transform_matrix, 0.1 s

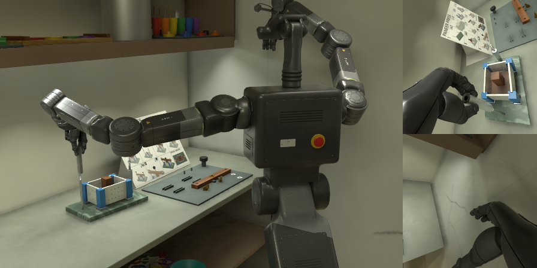R 565 -114 1408, 0 0 -100, 100 0 0, 96, tips 15 -12 123, 21 106 124, 4 106 125, -13 107 122, -28 104 102. L 229 715 1070, 0 0 -100, -92 39 0, 9, tips 16 -36 124, 25 -60 125, 7 -60 125, -10 -43 56, -22 -42 51. Base. Camera -1399 559 1515, 96 -18 -24, -18 -98 -1
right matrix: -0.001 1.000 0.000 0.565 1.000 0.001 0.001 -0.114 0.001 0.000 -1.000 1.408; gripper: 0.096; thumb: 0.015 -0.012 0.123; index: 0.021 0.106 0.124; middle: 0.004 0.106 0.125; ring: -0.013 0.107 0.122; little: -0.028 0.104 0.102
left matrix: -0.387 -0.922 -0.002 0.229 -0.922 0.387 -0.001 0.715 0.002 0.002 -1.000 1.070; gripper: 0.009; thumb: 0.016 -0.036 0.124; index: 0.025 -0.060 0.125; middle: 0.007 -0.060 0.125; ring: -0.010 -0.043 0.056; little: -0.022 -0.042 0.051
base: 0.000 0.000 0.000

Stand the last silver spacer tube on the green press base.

right matrix: -0.002 1.000 -0.001 0.565 1.000 0.002 0.001 -0.114 0.001 -0.001 -1.000 1.408
left matrix: -0.387 -0.922 0.016 0.228 -0.922 0.387 0.004 0.715 -0.010 -0.013 -1.000 1.070; gripper: 0.000; thumb: 0.019 -0.058 0.116; index: 0.022 -0.048 0.121; middle: 0.006 -0.049 0.120; ring: -0.011 -0.043 0.056; little: -0.021 -0.041 0.051
